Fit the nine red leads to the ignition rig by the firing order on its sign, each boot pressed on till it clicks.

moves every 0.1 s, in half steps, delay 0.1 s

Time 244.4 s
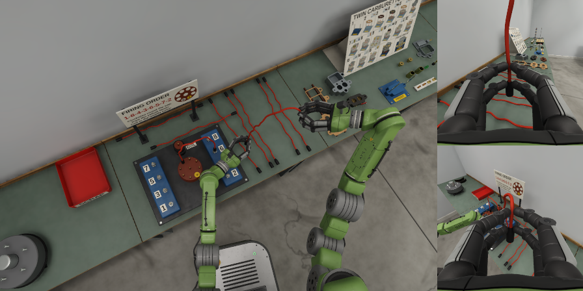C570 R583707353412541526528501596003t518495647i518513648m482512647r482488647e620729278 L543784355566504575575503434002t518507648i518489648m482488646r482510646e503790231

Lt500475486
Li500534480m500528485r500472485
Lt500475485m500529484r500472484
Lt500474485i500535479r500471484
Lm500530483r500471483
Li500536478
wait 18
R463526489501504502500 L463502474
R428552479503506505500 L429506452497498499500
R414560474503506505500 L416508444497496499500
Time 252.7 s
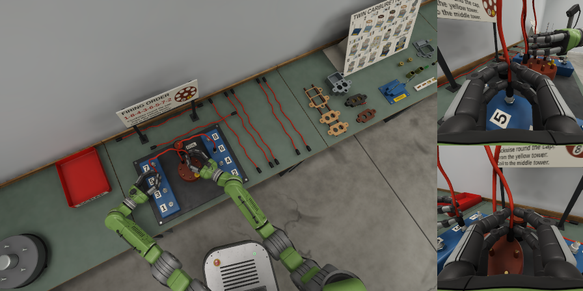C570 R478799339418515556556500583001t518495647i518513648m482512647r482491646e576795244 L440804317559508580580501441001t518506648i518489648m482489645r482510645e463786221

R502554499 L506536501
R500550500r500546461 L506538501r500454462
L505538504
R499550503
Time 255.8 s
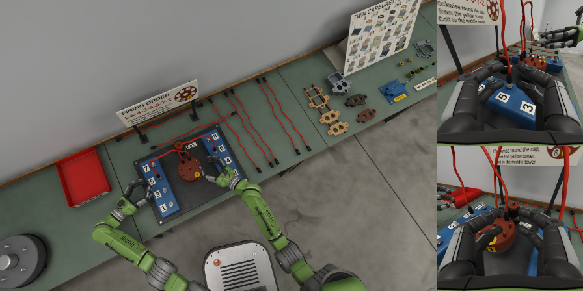C570 R499793329421525556559502581033t519475647i518524646m482524646r482476647e588797231 L429798303559509580580500441022t518519646i518481646m482481647r482519647e460785216

R576510516474508476500 L490486482
R577514520473510475500 L496492491
R577516520473510475500
R576514519472510473500 L503498498
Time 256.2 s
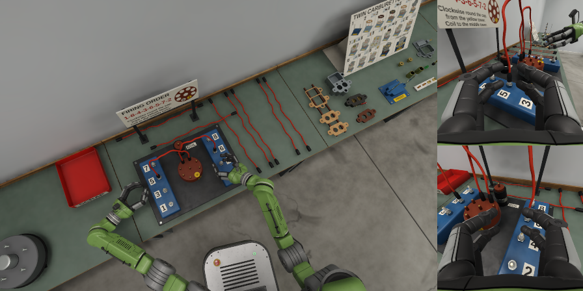C570 R516796333431548554564506576040t519472647i518528646m482528646r482472647e591792232 L427796300559509580580500440022t518519646i518481646m482481647r482519647e458784214

R575512521472510473500
R575512521473510475500
R574514520473510475500
R574514520473510475500e497468546
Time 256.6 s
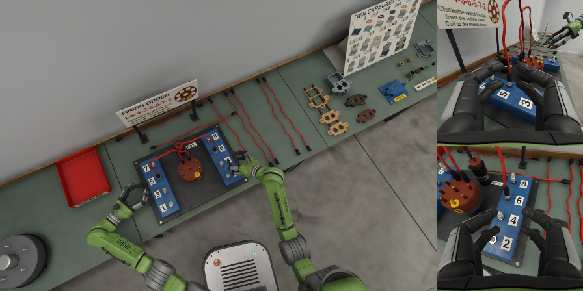C570 R533800337446570546571508570040t519472647i518528646m482528646r482472647e591785239 L427796300559508580580500440022t518519646i518481646m482481647r482519647e458784214

R575514521472510473500e496466551 Le498504501
R574516520472510473500e496464551
R574516520473510475500
R574514520473510475500
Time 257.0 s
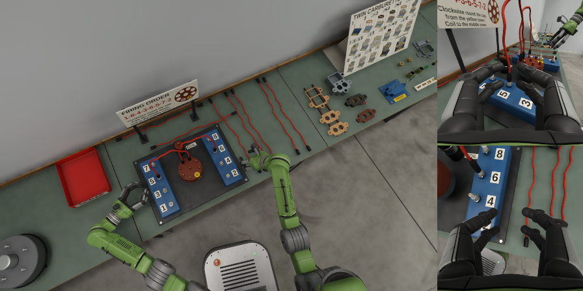C570 R549804341464588533577508563040t519472647i518528646m482528646r482472647e590778250 L427796300559508580580500440022t518519646i518481646m482481647r482519647e458784214

R575514521475510474500
R575514521475510474500
R574516520475510474500
R566524518477510477500
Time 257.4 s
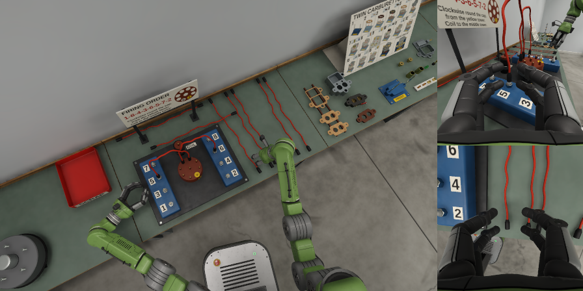C570 R566808346484598516583505555040t519472647i518528646m482528646r482472647e590768261 L427796300559509580580500440022t518519646i518481646m482481647r482519647e458784214

R559532516479508480500
R547538512484506484500
R532540507490504490500
R517536503495502493500
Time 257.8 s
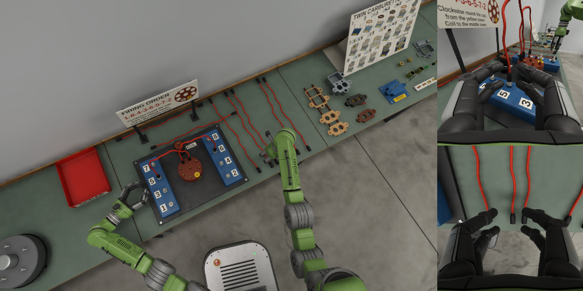C570 R578816349498600501586501550040t519472647i518528646m482528646r482472647e591762271 L427796300559509580580500440022t518519646i518481646m482481647r482519647e458784214

R507526500
R502514496
R501504497
R502500499
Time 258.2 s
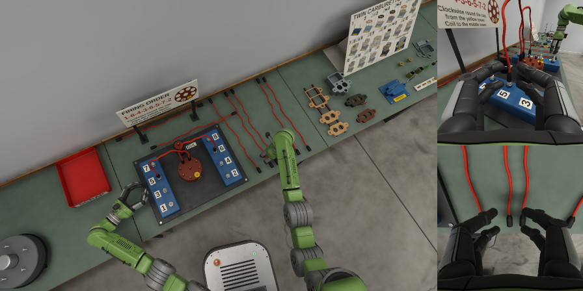C570 R579821349500600500587500550040t519472647i518528646m482528646r482472647e591764273 L427796300559508580580500440022t518519646i518481646m482481647r482519647e458784214

R502500499
hold
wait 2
R501526497t500503500i500497500m500498500r500503500
R499552496t500505500i500495500m500495500r500505500e498532501 Le498498501
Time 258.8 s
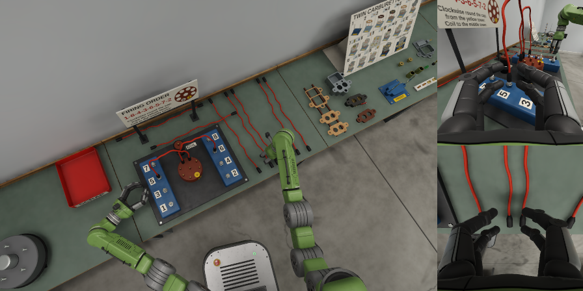C570 R579821349500600500587500550040t519472647i518528646m482528646r482472647e591764273 L427796300559508580580500440022t518519646i518481646m482481647r482519647e458784214

R499556496498498501500e498522501 Le498506501
R501542497t500505500i500495500m500495500r500505500
R503530498t500505500i500495500m500495500r500505500
R502522496t500505500i500495500m500495500r500505500
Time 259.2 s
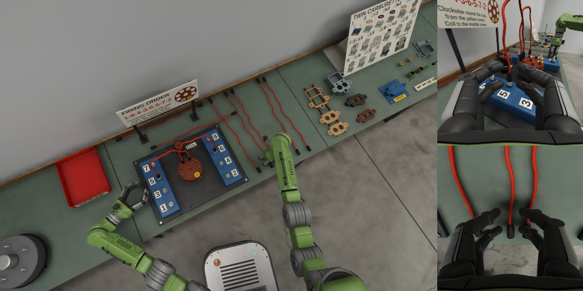C570 R579833349500600499586501551029t519478647i518522646m482522646r482478647e591769273 L427796300559509580580500440022t518519646i518481646m482481647r482519647e458785214

R502510499t500505500i500495500m500496500r500505500
R502506499t500505500i500495500m500496501r500505500
Rt500505500i500495500m500497501r500505500
Rt500505500i500495500m500496500r500505500
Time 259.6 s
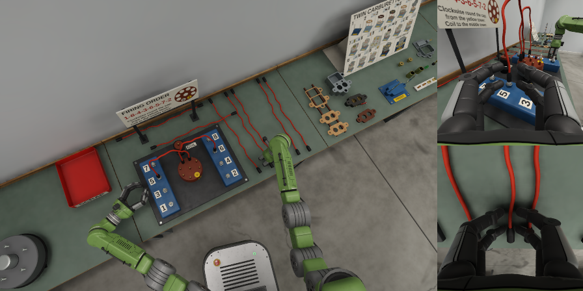C570 R579835349500600500586500551017t519484647i518517646m482516646r482483647e591770273 L427796300559508580580500440022t518519646i518481646m482481647r482519647e458785214

Rt500505500i500495500m500495500r500505500
Rt500505500i500495500m500495500r500505500
Rt500505500i500495500m500499500r500501500
Rt500505500i500495500m500500499
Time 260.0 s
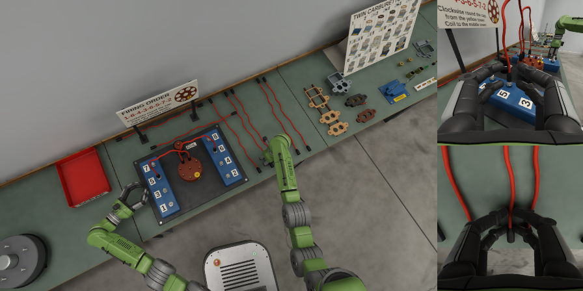C570 R579834349500600500586500551005t519490647i518512647m482514647r482487647e591770273 L427796300559508580580500440022t518519646i518481646m482481647r482519647e458785214

R502504496t500505500i500495500
Rt500506500i500494500
Rt500503499i500497499r500502499
Rt500511494i500485493m500487495r500514494
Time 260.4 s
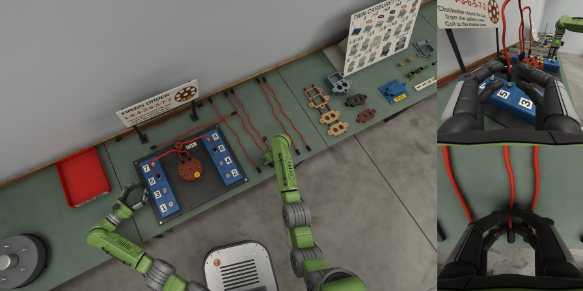C570 R579834349500600500586500551003t519492648i518511648m482515646r482486647e591770272 L427796300559508580580500440022t518519646i518481646m482481647r482519647e458785214

Rt500520489i500473485m500474488r500526487
Rt500525485i500464478m500467482r500533481
Ri500465479r500531482
Rm500469483
